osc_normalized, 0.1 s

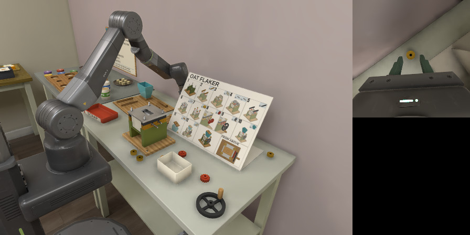R 740 13 905, 32 -19 -93, -50 -87 0, 46. Base. Camera -84 -776 1431, 59 66 -47, 76 -66 2

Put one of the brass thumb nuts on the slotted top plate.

[0.014, -0.008, -0.033, 0.000, 0.000, 0.000, 0.17, 0.000, 0.000, 0.000]
